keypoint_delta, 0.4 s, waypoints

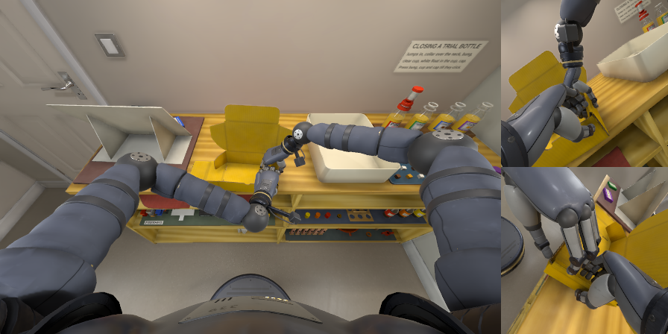R 97 580 430, 14 99 -1, -99 14 9, 28, tips 15 26 124, 21 69 125, 4 69 125, -12 66 122, -28 66 109. L 89 547 357, 22 84 50, -19 54 -82, 36, tips 15 -22 125, 21 -74 125, 4 -71 125, -12 -72 121, -28 -74 109. Base. Head 0 52. Camera 1461, 0 78 62, 100 0 0

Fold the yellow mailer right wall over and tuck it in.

R499501501486502501515498498t502507499i500499500m500499500r500500500l500500500 L501508504498499499497506492t500499499i500506500m500501500r500500500l500499500 B500500500 E500500
